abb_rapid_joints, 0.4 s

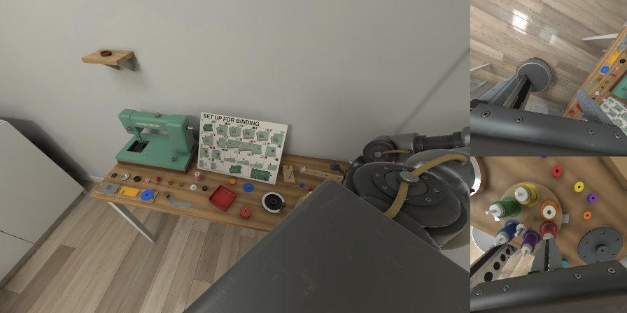R joints 79 113 -122 122 -50 -17 -84, 123 -579 108, 0 0 -100, -8 -100 0, 4. L joints 151 40 -123 131 -69 40 -133, 380 279 482, 0 0 -100, 78 -62 0, 110. Torso joints 810. Base. Camera 112 -51 746, 53 -43 -73, -63 -78 0
T_ROB_R: MoveAbsJ [78.7,112.8,-122.4,121.5,-49.9,-16.9,-83.9], vmax, fine, tool0;
T_ROB_R: g_MoveTo 3.9;
T_ROB_L: MoveAbsJ [150.8,40.2,-122.8,131.1,-68.6,39.8,-133.2], vmax, fine, tool0;
T_ROB_L: g_MoveTo 110.0;
Set_torso [810.4];
Set_base [0.0,0.0,0.0];

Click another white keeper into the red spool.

T_ROB_R: MoveAbsJ [79.3,110.5,-127.3,119.2,-45.2,-17.5,-85.1], vmax, fine, tool0;
T_ROB_R: g_MoveTo 0.0;
T_ROB_L: MoveAbsJ [150.8,40.1,-122.8,131.0,-68.5,39.8,-133.1], vmax, fine, tool0;
Set_base [0.1,0.0,0.0];
